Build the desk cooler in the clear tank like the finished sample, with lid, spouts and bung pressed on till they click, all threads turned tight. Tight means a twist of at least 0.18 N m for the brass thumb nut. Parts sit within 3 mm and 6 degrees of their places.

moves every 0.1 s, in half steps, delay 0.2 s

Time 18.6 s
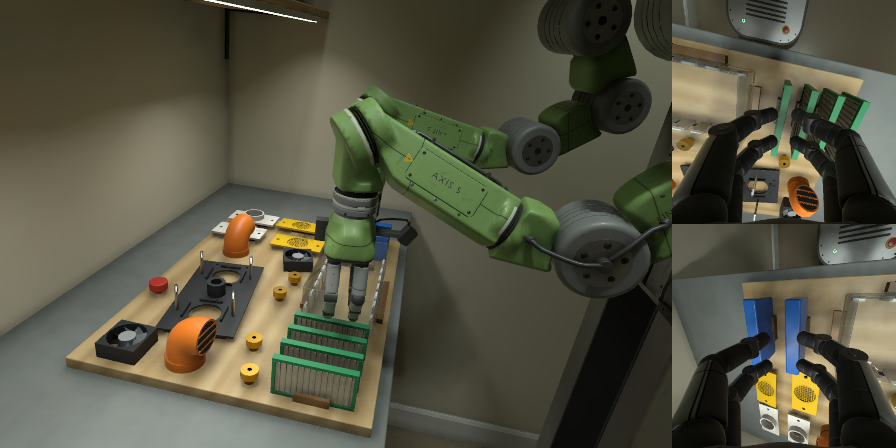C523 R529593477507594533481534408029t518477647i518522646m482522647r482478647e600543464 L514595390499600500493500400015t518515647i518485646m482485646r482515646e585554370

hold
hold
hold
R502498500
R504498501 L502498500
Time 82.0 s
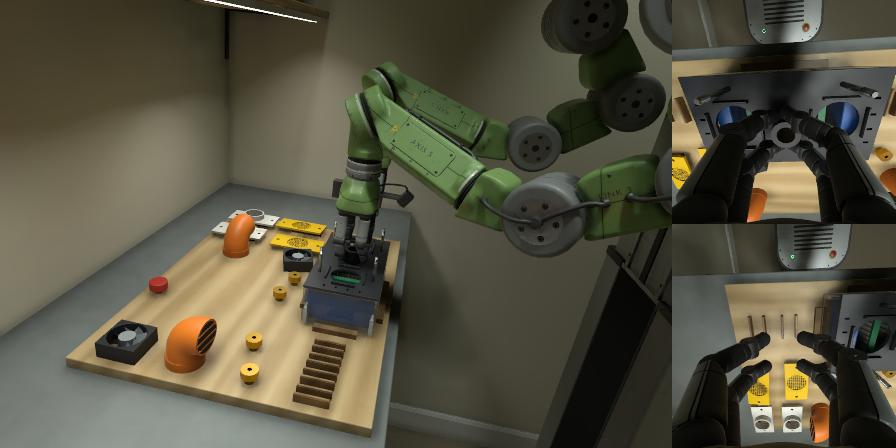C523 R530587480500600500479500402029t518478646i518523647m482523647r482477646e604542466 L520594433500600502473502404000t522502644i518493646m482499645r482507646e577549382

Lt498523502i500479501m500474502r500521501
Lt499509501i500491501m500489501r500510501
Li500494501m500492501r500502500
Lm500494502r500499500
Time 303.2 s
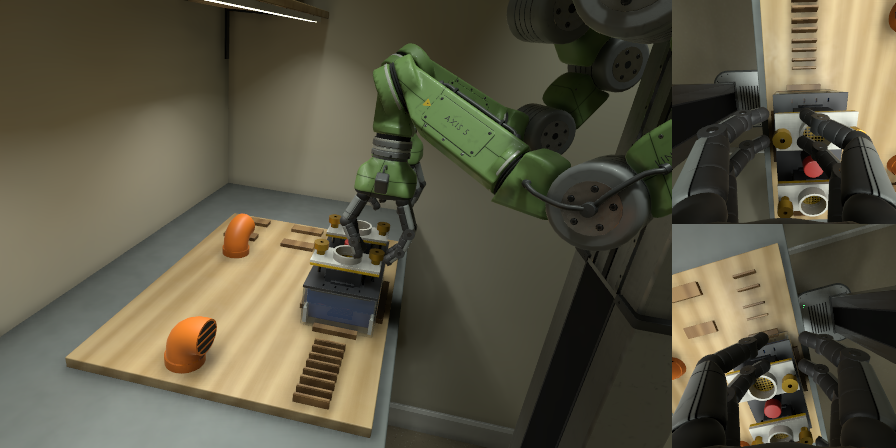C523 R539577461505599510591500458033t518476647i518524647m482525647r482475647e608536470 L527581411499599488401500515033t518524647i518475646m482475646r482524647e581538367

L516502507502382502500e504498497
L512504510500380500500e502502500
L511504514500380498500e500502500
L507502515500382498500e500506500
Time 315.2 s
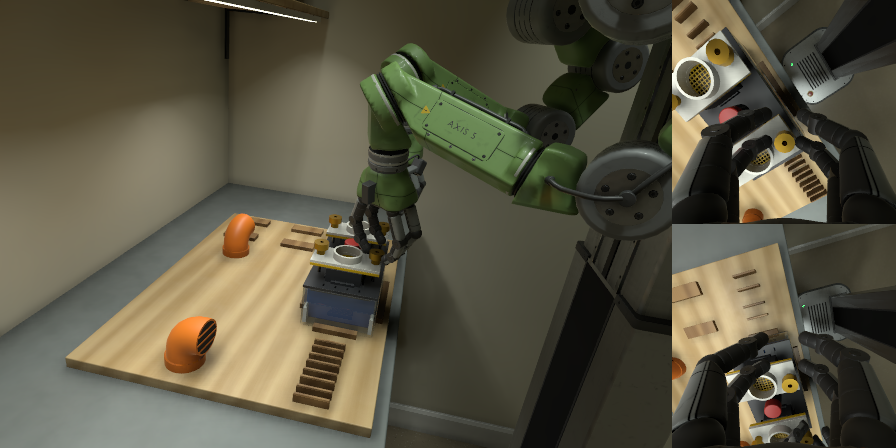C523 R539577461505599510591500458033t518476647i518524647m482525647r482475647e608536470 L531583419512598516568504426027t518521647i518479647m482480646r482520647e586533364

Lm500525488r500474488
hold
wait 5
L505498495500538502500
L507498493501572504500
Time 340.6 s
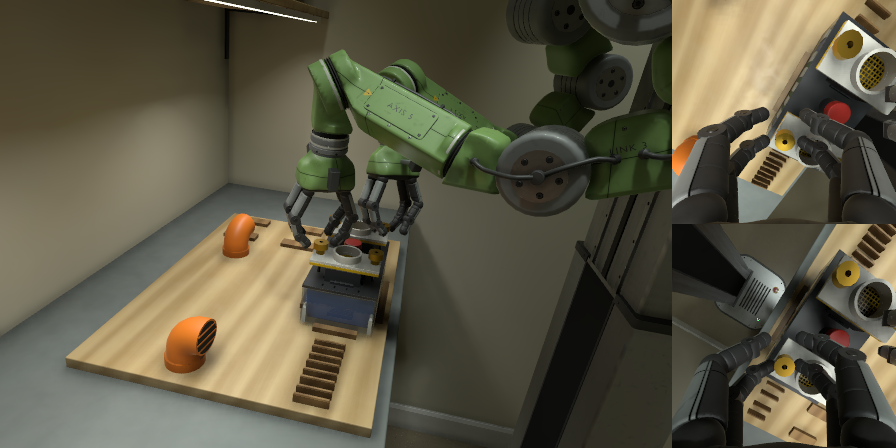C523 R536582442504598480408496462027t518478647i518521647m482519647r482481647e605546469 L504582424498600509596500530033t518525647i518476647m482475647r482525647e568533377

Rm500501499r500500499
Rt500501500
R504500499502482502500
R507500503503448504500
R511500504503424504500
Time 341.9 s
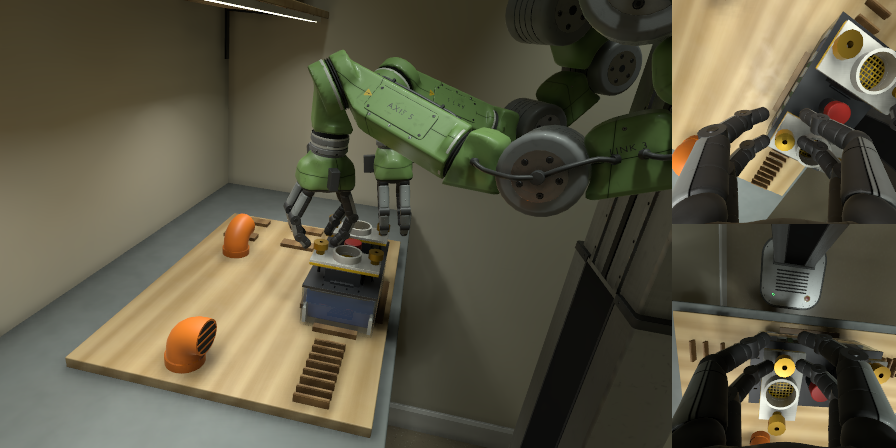C523 R539583446514599496501495400030t518477647i518523647m482522646r482479646e603534469 L504582424498600509596500530033t518525647i518476647m482475647r482525647e568533377

R497498509503412504500
R497498507500432502500
R500498502500466502500
hold
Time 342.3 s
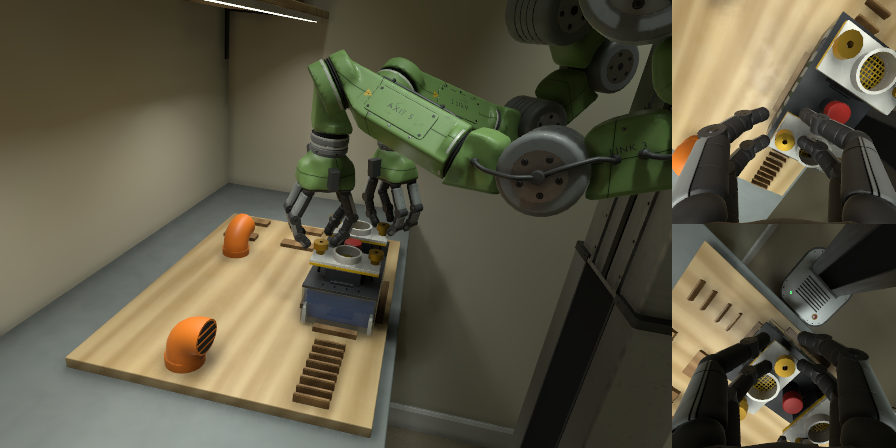C523 R538583449511599506560498420030t518477647i518523647m482523646r482477646e603533470 L504582424498600509596500530033t518525647i518476647m482475647r482525647e568533377

R502500500
hold
Rm500481497r500518498
R502498500500500500500m500478494r500523493
Rm500477492r500523492
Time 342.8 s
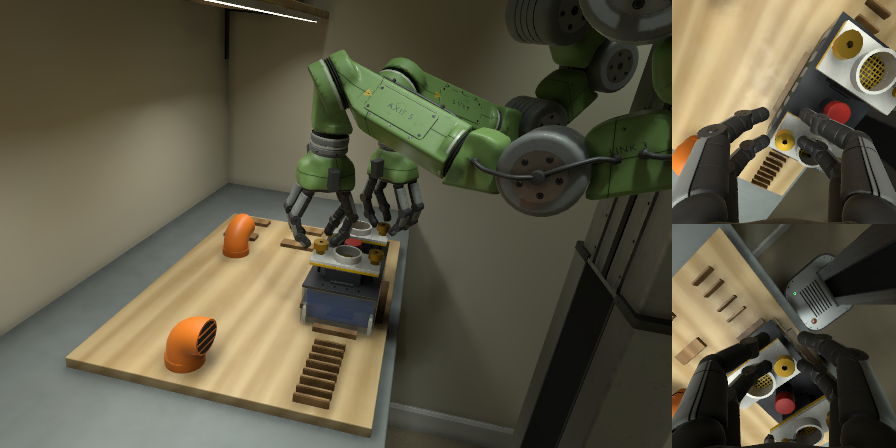C523 R538583449510599507566498425030t518477647i518523647m482522646r482478646e603533470 L504582424498600509596500530033t518525647i518476647m482475647r482525647e568533377

Rm500475488r500525488
R502500500 Lr500504501
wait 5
R506498497500538498500
R509498492497570496500
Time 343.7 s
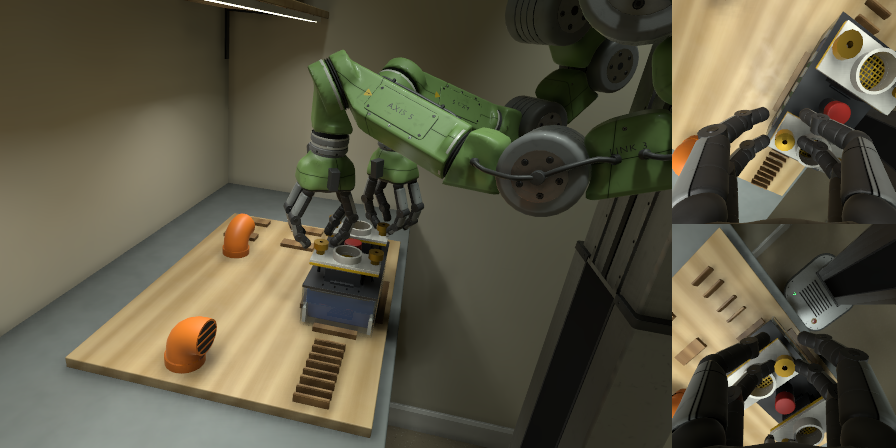C523 R538583449510599507566498425030t518477647i518523647m482517647r482483646e603533470 L504582424498600509596500530033t518525647i518476647m482475647r482525647e568533377

R507500493498556498500
hold
R502498500500504500500
hold
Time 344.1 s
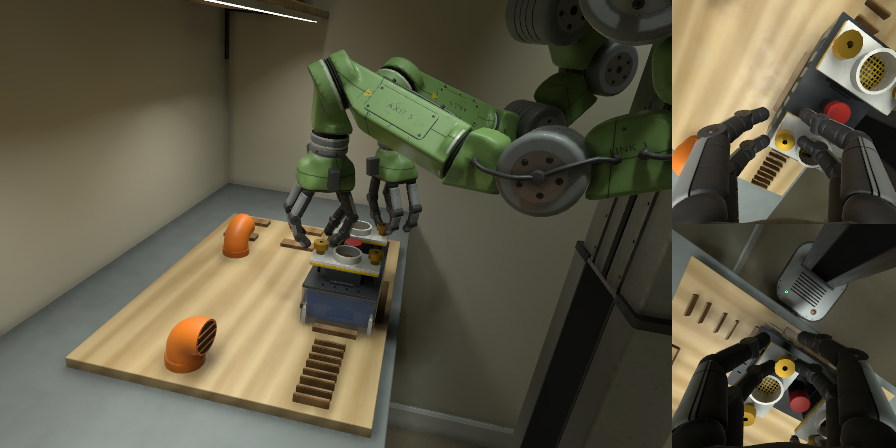C523 R539583448512599502538497407030t518477647i518523647m482517647r482484646e603535469 L504582424498600509596500530033t518525647i518476647m482475647r482525647e568533377

R502500498500504500500
R503500495500522498500
R503498495500540498500
R503498495500532498500
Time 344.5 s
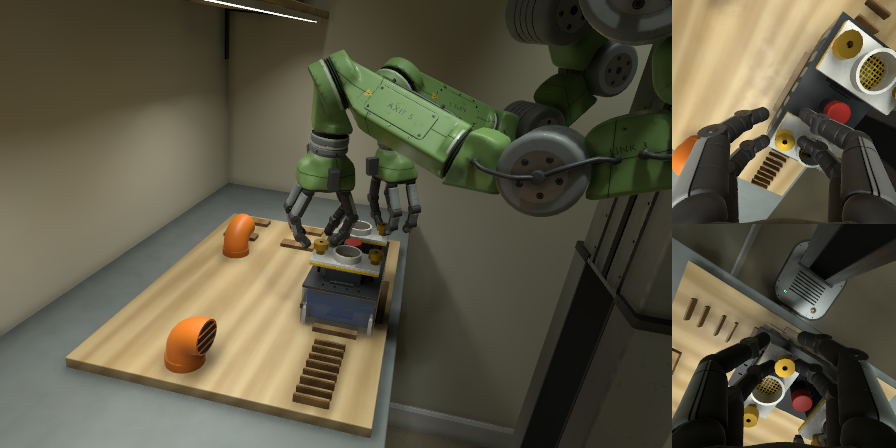C523 R539583448513599501535497407030t518477647i518523647m482517647r482484646e603535469 L504582424498600509596500530033t518525647i518476647m482475647r482525647e568533377

hold
hold
hold
hold
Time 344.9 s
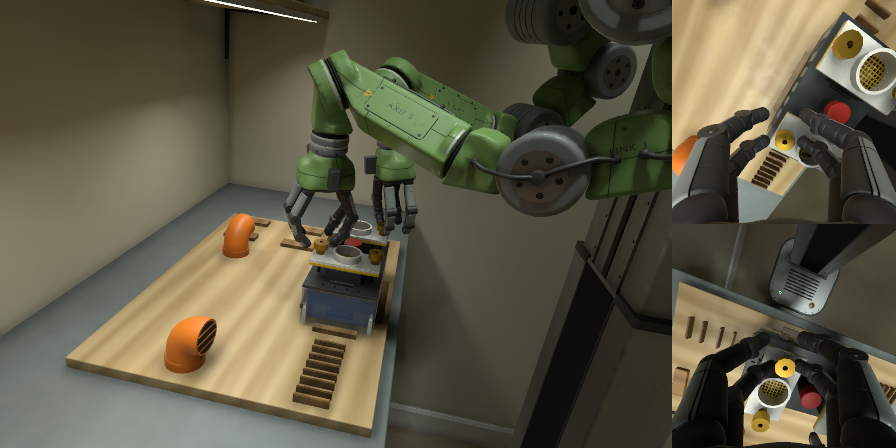C523 R539583447514599499519496402030t518477647i518523647m482518647r482484646e602536469 L504582424498600509596500530033t518525647i518476647m482475647r482525647e568533377

hold
R504498497
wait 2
R503498493498540498500
R504498487497572496500
R502498489500558498500
R499498496500524500500
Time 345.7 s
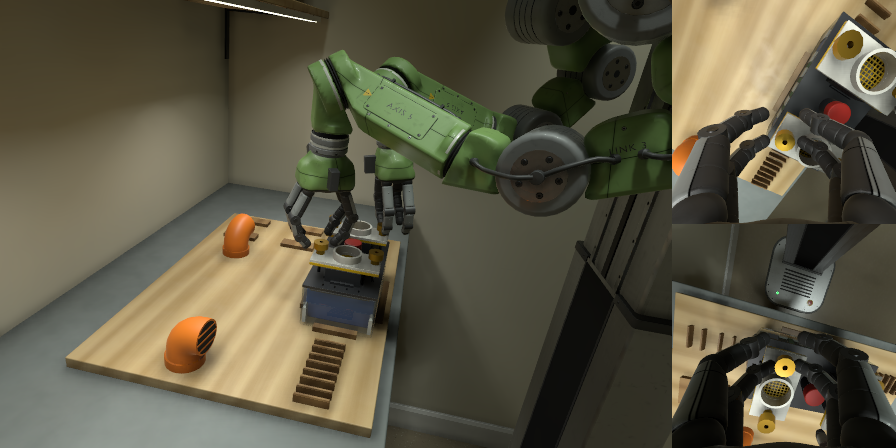C523 R539583446515599494494495400030t518477647i518523647m482518647r482483646e602539469 L504582424498600509596500530033t518525647i518476647m482475647r482524647e568533377

hold
hold
Rm500481492r500519492
Rm500493498r500507498
Rt500499500m500501500r500499500 Lr500505502
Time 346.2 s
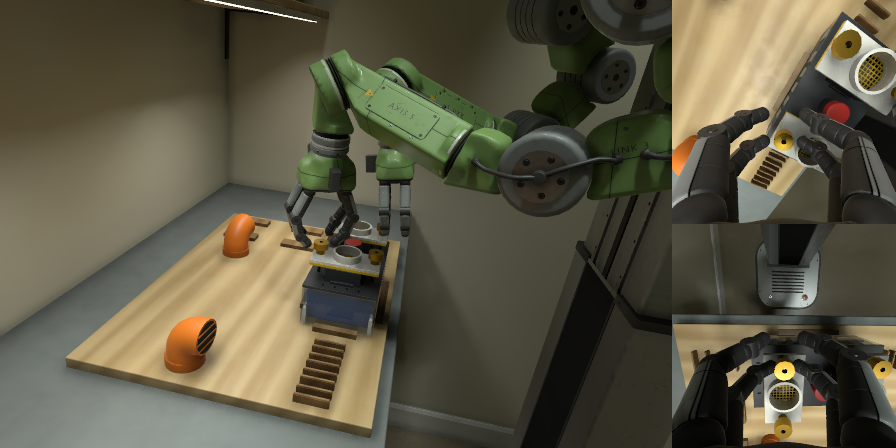C523 R540583445514599492484495401030t518477647i518523647m482517646r482484646e603540469 L504582424497600509596500530033t518525647i518476647m482475647r482524646e568533377

R496498501500496502500t500498500i500502500m500501500r500499500
R498500502500482502500t500499500i500501500
R501500504502468502500t500501500i500499500 Lr500505501
R503500504502474502500t500501500i500499500
hold
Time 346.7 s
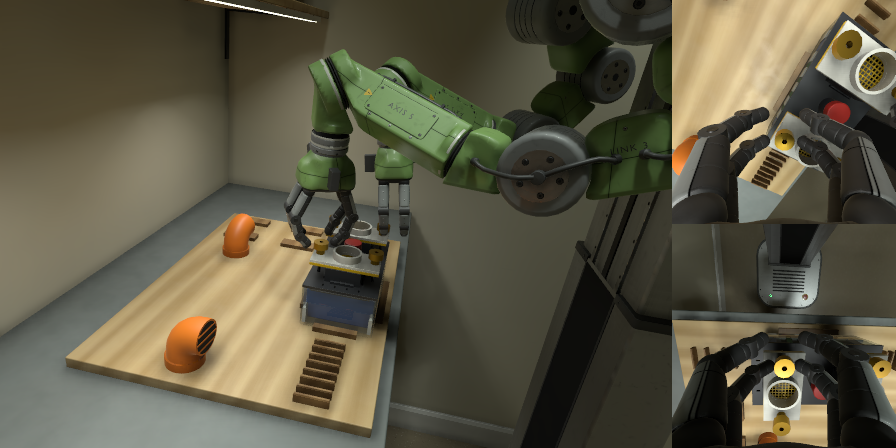C523 R539583446514599493489495401032t518476647i518524647m482520647r482481646e602539469 L504582424498600509596500530033t518525647i518476647m482475647r482525647e568533377

R502498500r500502499
hold
Rm500491500r500509500
Rm500479493r500523492
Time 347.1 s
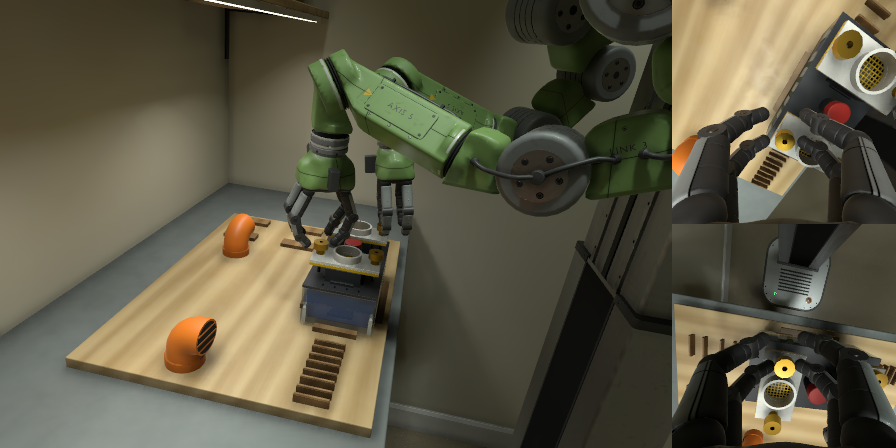C523 R539583446514599496500496400030t518477647i518523647m482520647r482481646e602538469 L504582424498600509596500530033t518525647i518476647m482475647r482525647e568533377

Rr500522492
hold
hold
hold
Lr500504501
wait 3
R499498494498524498500
R498498490498550498500
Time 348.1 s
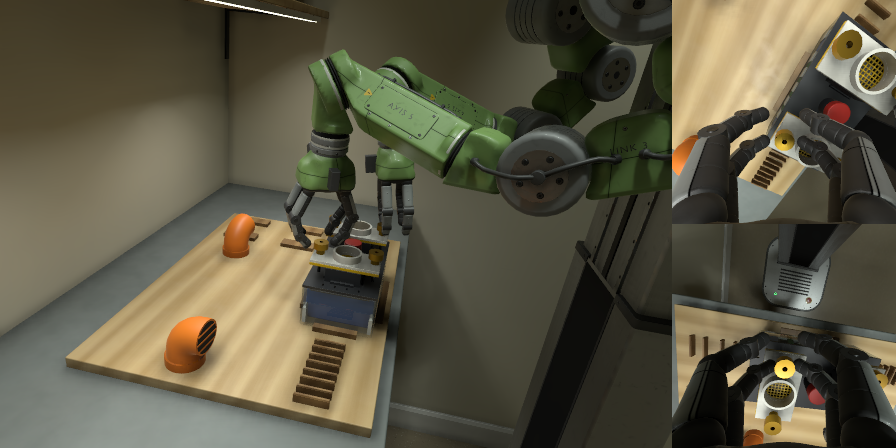C523 R539583446514599496500496400030t518477647i518523647m482518648r482483647e603538469 L504582424498600509596500530033t518525647i518476647m482475647r482525647e568533377

R498498490497564496500
R498498490497560496500 Lr500504500
R499498492500538498500
hold
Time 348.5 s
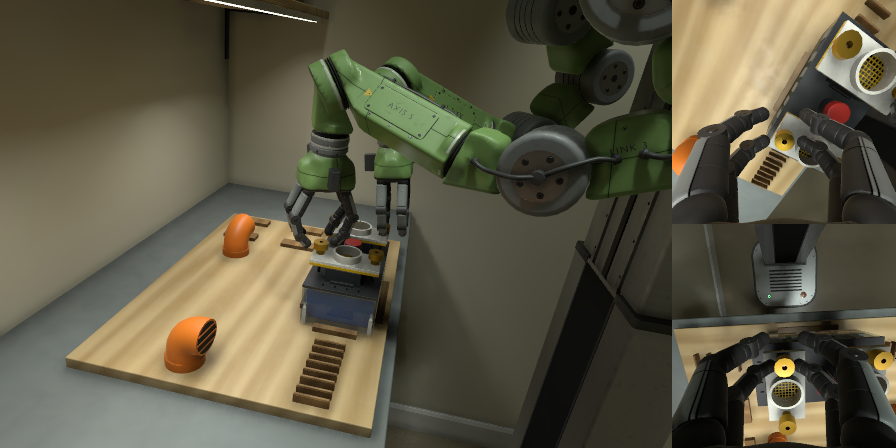C523 R539582445513599491471495404030t518477647i518523647m482518647r482483647e602541469 L504582424498600509596500530033t518525647i518476647m482475647r482525647e568533377

R504498497500502500500 Lr500504501
hold
Rm500486495r500515494 Lt500497500i500503500m500504500r500501501
Rm500495499r500505499 L502500500t500495500i500505500m500506500r500493501
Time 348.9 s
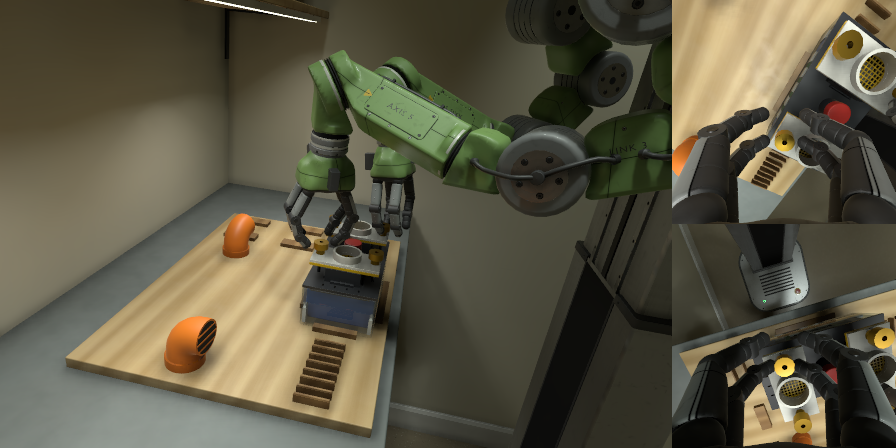C523 R538582444513598488456495411030t518477647i518523647m482517647r482483647e602542469 L504582424498600509596500530033t518525647i518476647m482475647r482525646e568533377

Ri500501500m500501500r500499500 L502500502t500495500i500505500r500496501
Rt500498500i500502500m500501500r500499500 Lt500495500i500505500m500506500r500495500
Rt500497500i500503500m500502500r500499500 Lt500499500i500502500m500502499
R502492500t500497500i500503500m500502500r500499500 L500498500500502502500t500496499i500506498m500507498r500492498
R502484500t500499500i500501500 L502498500500504500500t500493497i500511496m500513495r500487495
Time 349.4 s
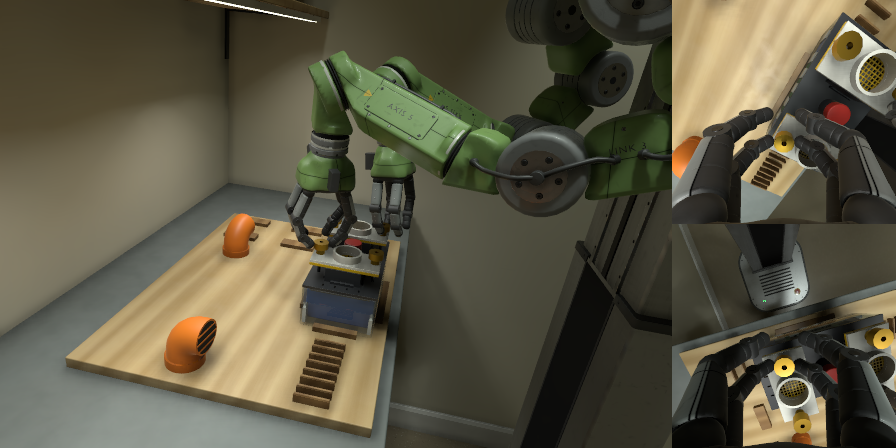C523 R538582444513598488456495410032t518476647i518524647m482519648r482481647e602542469 L504582425498600509596500530022t518519647i518481647m482481647r482521647e568533377

R502480502t500501500i500499500r500499499 L504498499502512500500t500490496i500515494m500517493r500482493
R503478506 L504498499502526502500
R504482511m500505499r500495500 L508496499504554501500i500505498
R505488515i500499500m500504499r500496500 L512496498506580501500
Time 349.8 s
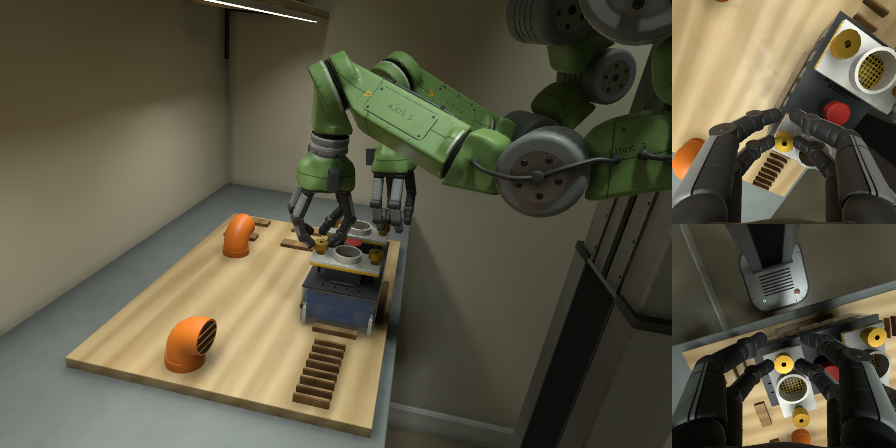C523 R539580444513598488456495411036t518474647i518526647m482521648r482480647e602540469 L504582425498600510597500526004t518511644i518492643m482483646r482519646e568533377

R506496519 L513496496508596501500t500507504i500489505m500501501r500497500
R506500523 L513498494512600498500r500496500
R506504521 L510500490517600495500
R505504517 L508504488519592493500r500493499
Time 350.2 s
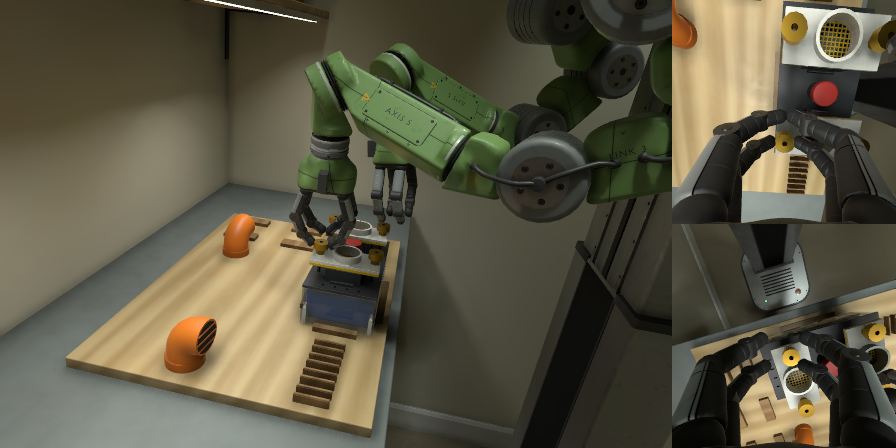C523 R539577447513598488456495411034t518475647i518525647m482524647r482476647e604536469 L506582425503599514597500475002t518510644i518493643m482483646r482519647e568535376

R502504510 L502504489513560494500
Lm500502499r500493498
L500502500500504500500m500503499r500492498
Lr500491498
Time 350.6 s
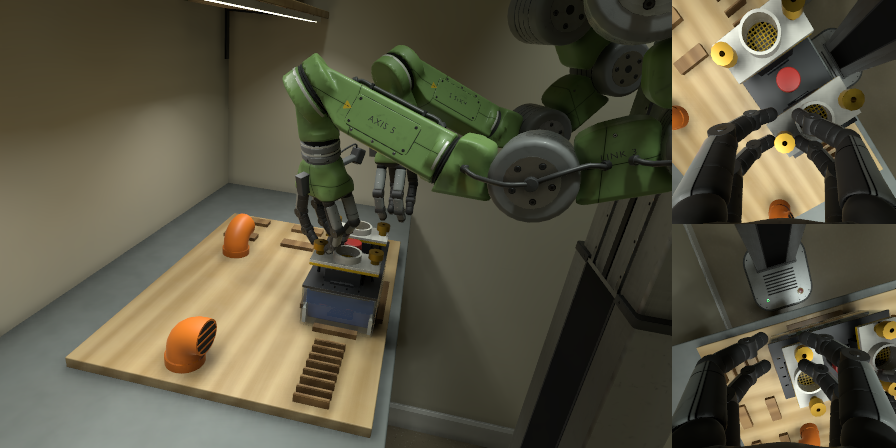C523 R540578451512598488456495411034t518475647i518525647m482525647r482476647e606536469 L508582423517597519566503425015t518516647i518485646m482483647r482519648e565535377

Lr500491497
Lr500490497
Lm500503499
Lr500489497
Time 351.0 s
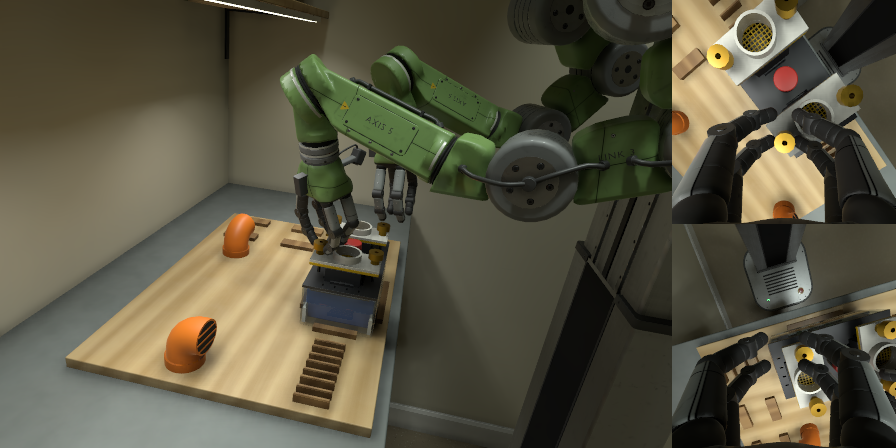C523 R540578451513598488456495410034t518475647i518525647m482525647r482476647e606536469 L508582423518597519564503424016t518516647i518485646m482483647r482519648e565535377

R498500502 Lr500489496
Lm500504499r500488496
R500500500
Lr500488495
Lm500505498r500487495
hold
Lr500487495
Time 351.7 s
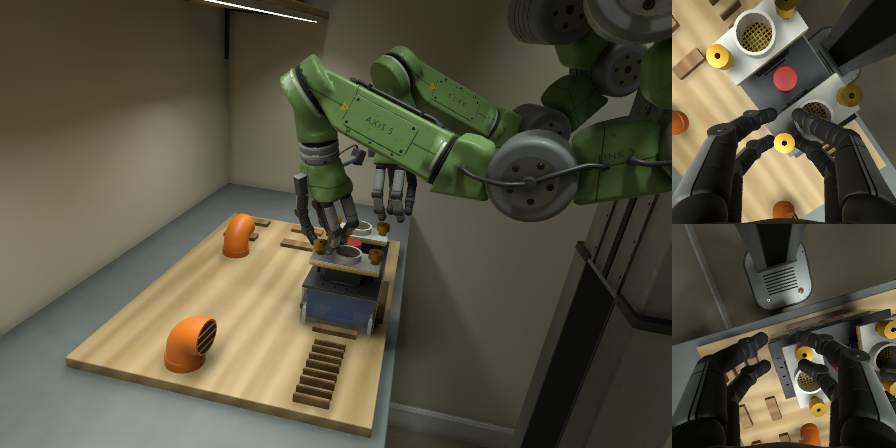C523 R540578451513598488456495410034t518475647i518525647m482525647r482476647e605536469 L508582423518597519565503424016t518516647i518485646m482483647r482518647e565535377

Lr500486495
Lm500506498
hold
Lr500485494
hold
Lm500521491r500481493
Lm500523490r500478491
Lm500522491
Lr500477491
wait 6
L504498497500536500500
L507498495500570502500
L507500493503586504500
L504500491503586504500
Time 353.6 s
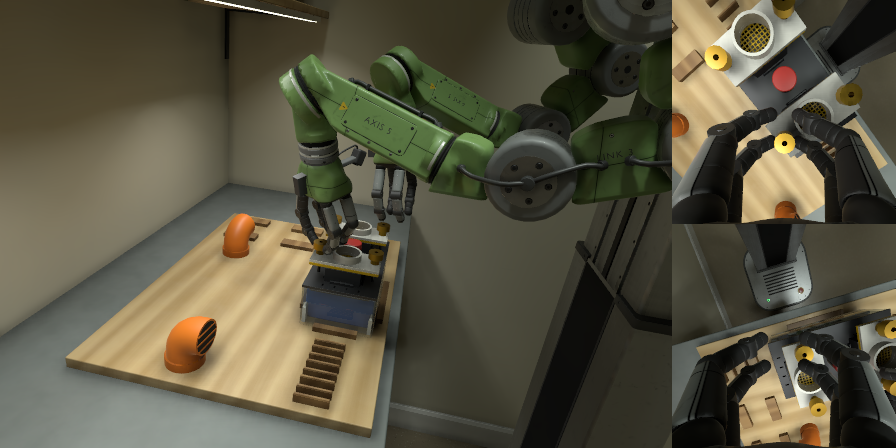C523 R540578451513598488456495410034t518475647i518525647m482525647r482476647e605536469 L508582423519597517558503418016t518516647i518485646m482484646r482518647e564535378

L504500489503586506500
L502500489503586506500
L500500490501588506500
L498500490501588504500
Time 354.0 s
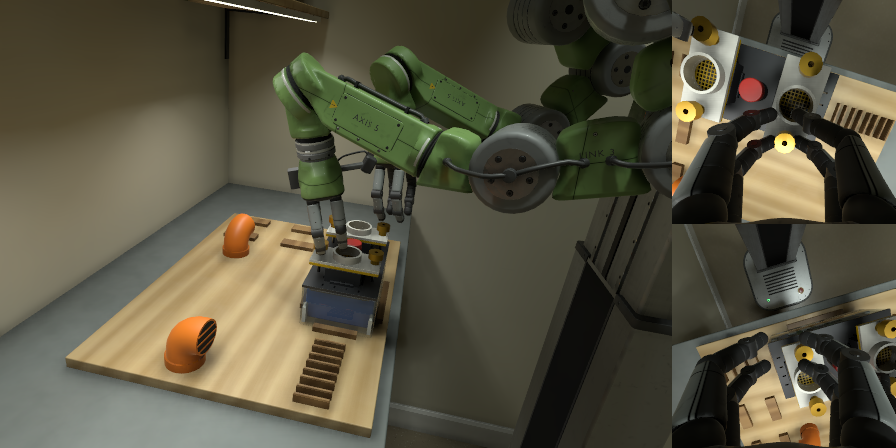C523 R540578451513598488456495410034t518475647i518525647m482525647r482476647e605536469 L509583420524597505500505400016t518516647i518485646m482484646r482518647e561534380

L496500491503586504500
L495500493503586504500
L493500493503586506500
L493500495503580506500
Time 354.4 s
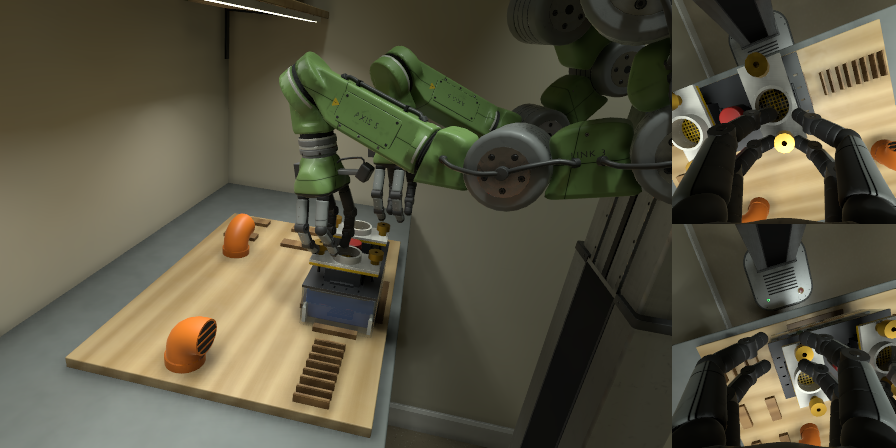C523 R540578451513598488456495410034t518475647i518525647m482525647r482476647e605536469 L509583418520598492441506420016t518516647i518485646m482484647r482518647e560534382

L495498497501552504500
hold
L500500502500504500500
hold
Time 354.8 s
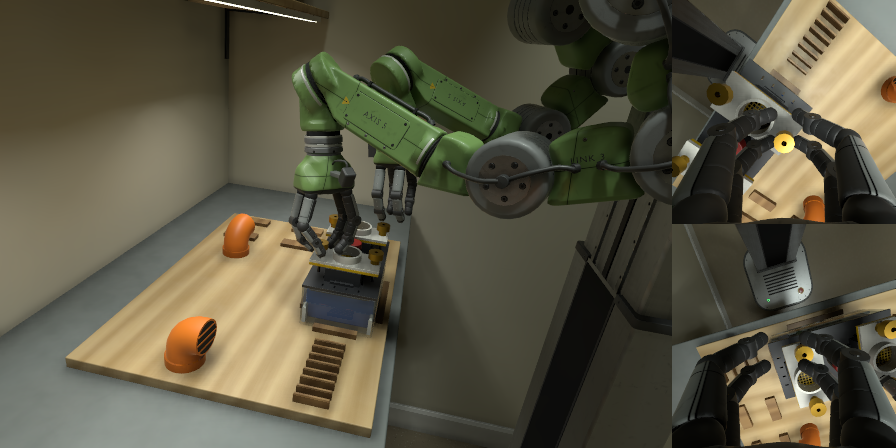C523 R540578451513598488456495410034t518475647i518525647m482525647r482476647e605536469 L507583416511598485408504461016t518516647i518485646m482484647r482518647e561537382

L500498500
hold
Lm500517494r500483494
Lm500506498r500494498
Lm500499500r500501500
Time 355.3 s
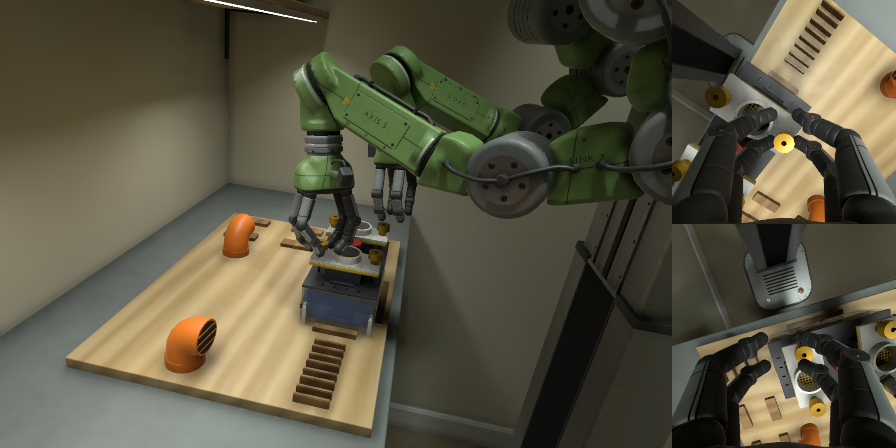C523 R540578451513598488456495410034t518475647i518525647m482525647r482476647e605536469 L507583416511598485407504463016t518516647i518485646m482484647r482518647e561537382

Lt500502500i500498500r500501500
Lt500503500i500497500m500499500r500502500
L502500500t500503500i500497500m500499500r500502500
Lt500504500i500496500m500497499r500504499
Lr500502500
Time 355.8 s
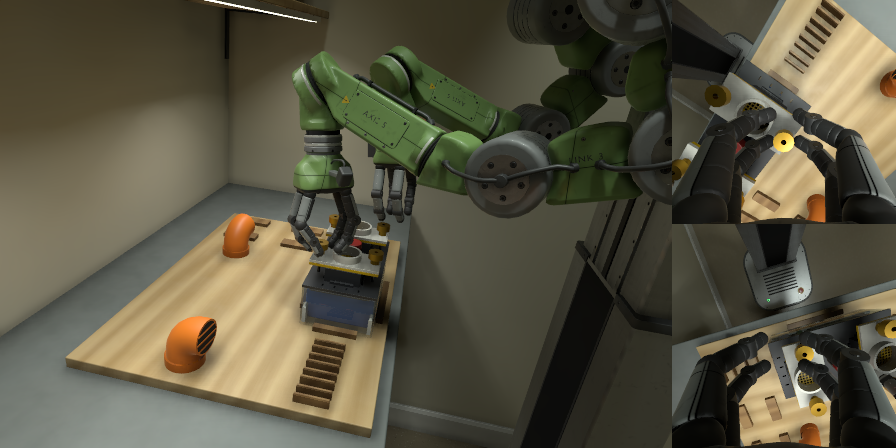C523 R540578451513598488456495410034t518475647i518525647m482525647r482476647e605536469 L507583417511598485407504463019t518518647i518483646m482481647r482520648e561536382

Lr500501500
Lr500499500
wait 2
L502498500500494500500
L506498501500464498500
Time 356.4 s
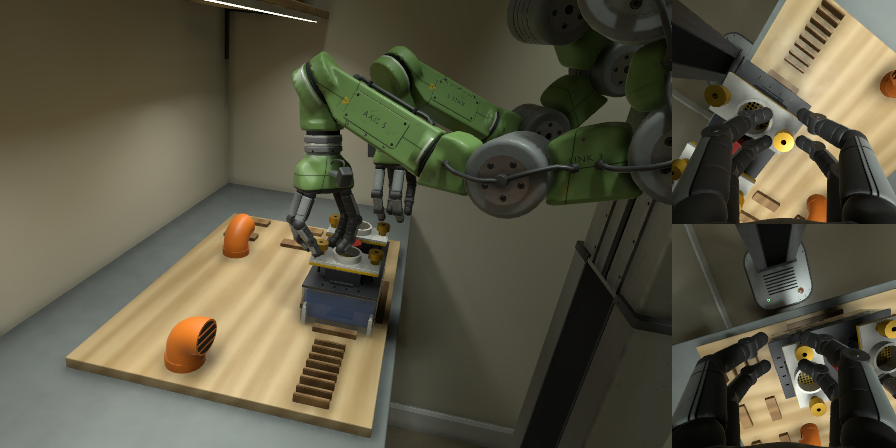C523 R540578451513598488456495410034t518475647i518525647m482525647r482476647e605536469 L507583417511598485407504462027t518521647i518479646m482478646r482522647e561537382

L509498503499432496500
L511500506497416496500
L510498508497414496500e497484494
L508498509497412496500e497498494
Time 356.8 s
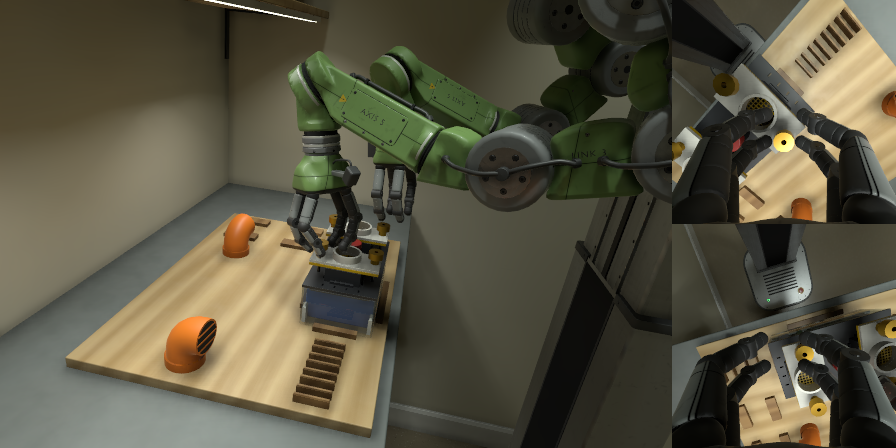C523 R540578451513598488456495410034t518475647i518525647m482525647r482476647e605536469 L507583417515598488420505441027t518521647i518479646m482478646r482522647e561533382

L506498509499412496500
L506500509499412494500
L504498509499412494500
L502498510497414496500
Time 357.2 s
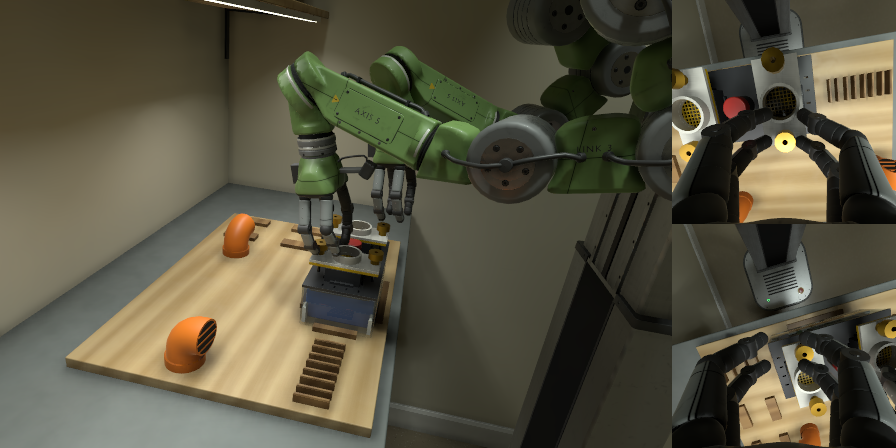C523 R540578451513598488456495410034t518475647i518525647m482525647r482476647e605536469 L509583420522597499471505404027t518521647i518479646m482478646r482522647e560531381

L500498510497414496500
L497498509499412496500r500499499
L497498507499418496500
L499498504500448498500
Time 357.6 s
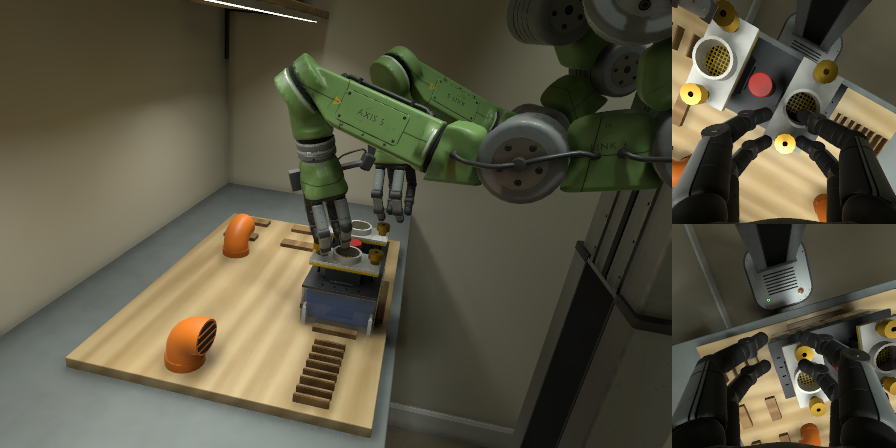C523 R540578451513598488456495410034t518475647i518525647m482525647r482476647e605536469 L509583422523597511534503406027t518521647i518479646m482478646r482522647e562531379

hold
hold
hold
hold
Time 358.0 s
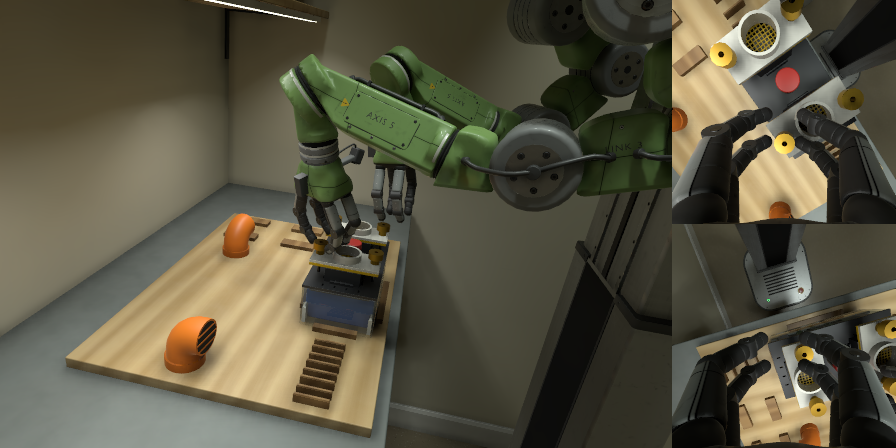C523 R540578451513598488456495410034t518475647i518525647m482525647r482476647e605536469 L508582423518596519567502426027t518521647i518479646m482478646r482521646e565532377

hold
L504500499r500500501
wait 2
Lm500509500r500501500
Lm500522493r500496500
Lm500523493r500479494
Lm500525488
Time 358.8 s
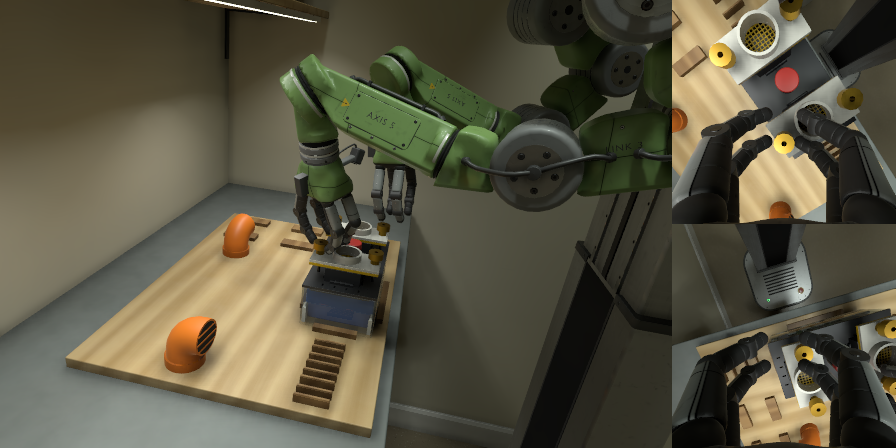C523 R540578451513598488456495410034t518475647i518525647m482525647r482476647e605536469 L508582423518596519567502426027t518521647i518479646m482480647r482520647e565532377

Lm500525487
hold
hold
Lm500525488
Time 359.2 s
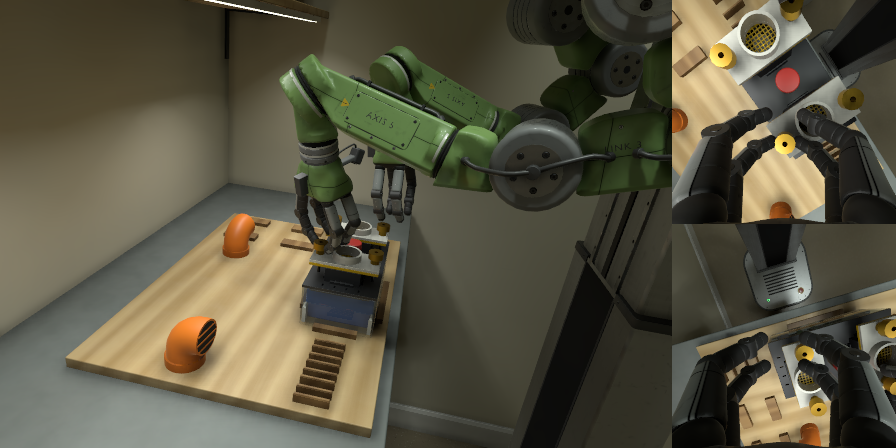C523 R540578451513598488456495410034t518475647i518525647m482525647r482476647e605536469 L508582423518596519567502426027t518521647i518479646m482485646r482519647e565532377

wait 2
L507500495500538502500
L510500490501570504500
L507500493500556502500
Le492530503
L504500497
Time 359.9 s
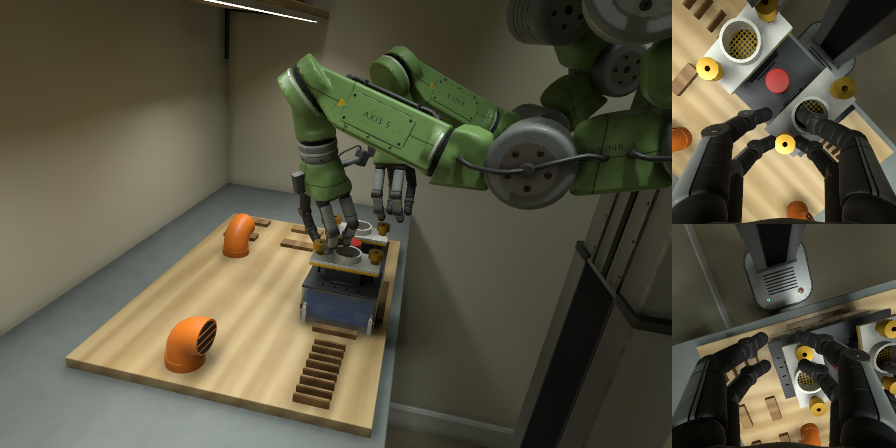C523 R540578451513598488456495410034t518475647i518525647m482525647r482476647e606536469 L509582423521597515547503412027t518521647i518479646m482485646r482519647e564532378

Le500528500
Le500526500
hold
hold
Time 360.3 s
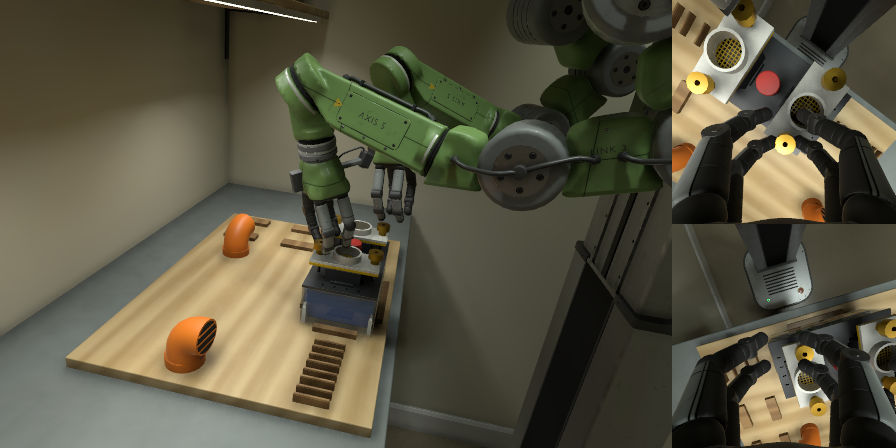C523 R540578451513598488456495410034t518475647i518525647m482525647r482476647e606536469 L509582422522597512538503408027t518521647i518479646m482485646r482519648e562534379

L505500493502530502500
L504500491503556504500
L504502491500544502500
L503500495
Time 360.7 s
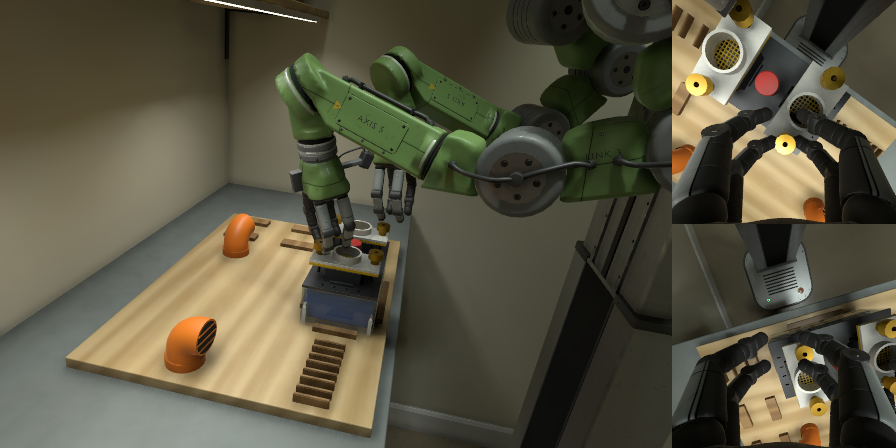C523 R540578452513598488456495410034t518475647i518525647m482525647r482476647e606536469 L509582422523597511531504405027t518521647i518479646m482485646r482519648e562535379

L502500498500504500500
hold
hold
L503500493502538502500
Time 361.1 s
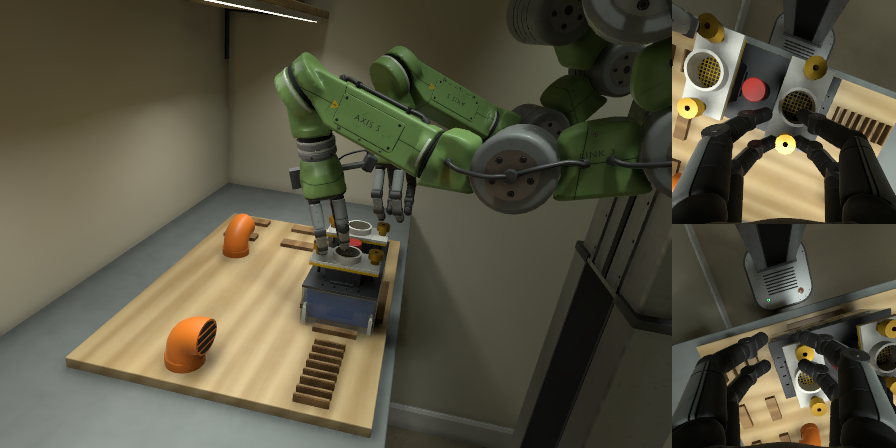C523 R540578452513598488456495410034t518475647i518525647m482525647r482476647e605536469 L510582421524597507512504401027t518521647i518479646m482485646r482519648e561534380

L502500487503572504500
L502500489501558504500
L501500496500522502500
L502500498
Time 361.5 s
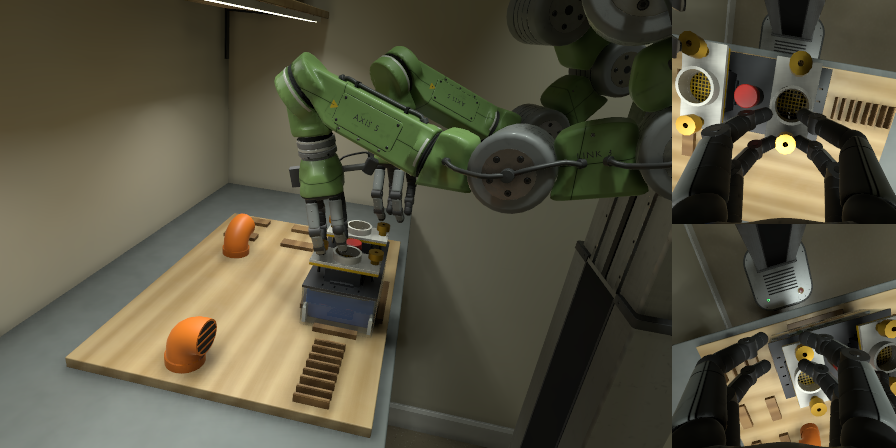C523 R540578451513598488456495410034t518475647i518525647m482525647r482476647e605536469 L510582420524597502487505401027t518521647i518479646m482485646r482519648e560534381

hold
L502500498500506500500
L499500494502538502500
L498500490503568504500
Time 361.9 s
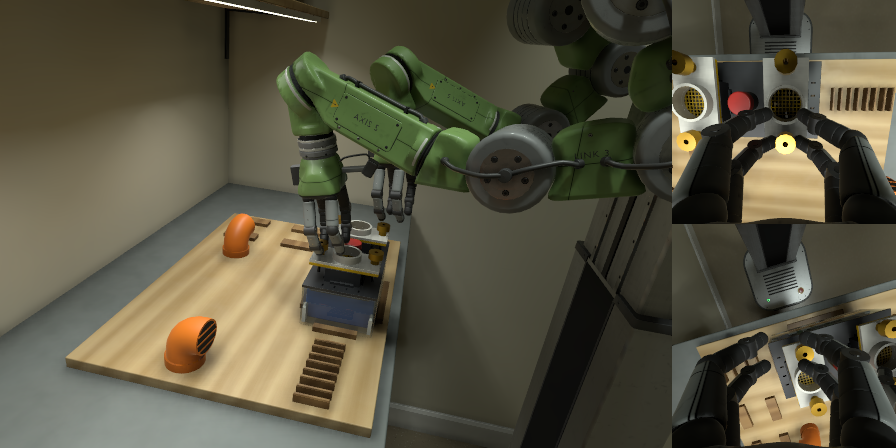C523 R540578451513598488456495410034t518475647i518525647m482525647r482476647e605536469 L510583420523597500477505403027t518521647i518479646m482485646r482519648e560534381

L499500492503554504500
L499500496500522502500
hold
hold
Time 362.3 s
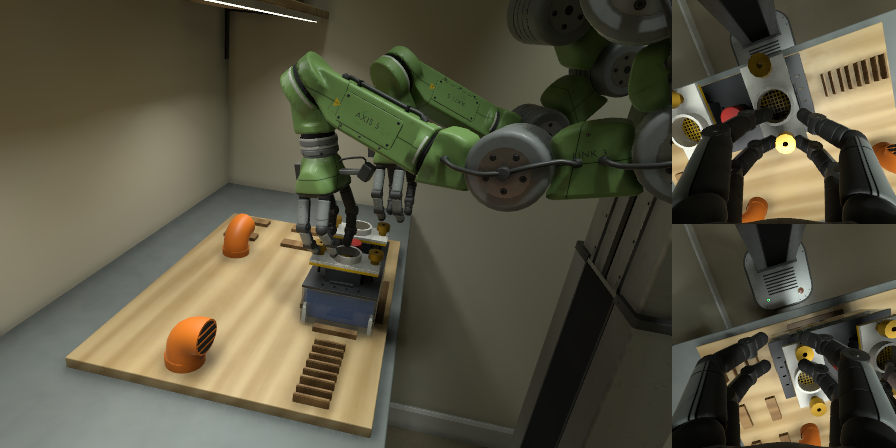C523 R540578451513598488456495410034t518475647i518525647m482525647r482476647e605536469 L509583418520598494447506415027t518521647i518479646m482485646r482520648e560534382

L497500494500540502500
L494500491503572504500
L497500492502556502500
L499500496500522500500
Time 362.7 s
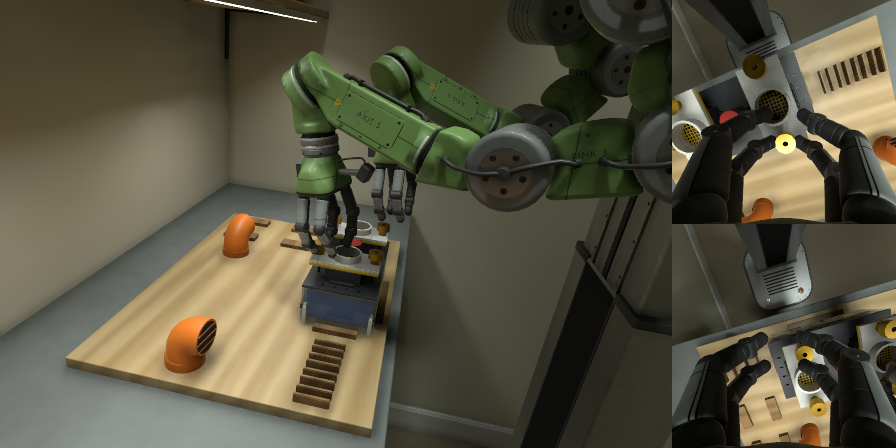C523 R540578451513598488456495410034t518475647i518525647m482525647r482476647e605536469 L509583418519598491437505422027t518521647i518479646m482485646r482519648e560534382

hold
hold
L497500496502528502500
L495500495503552504500
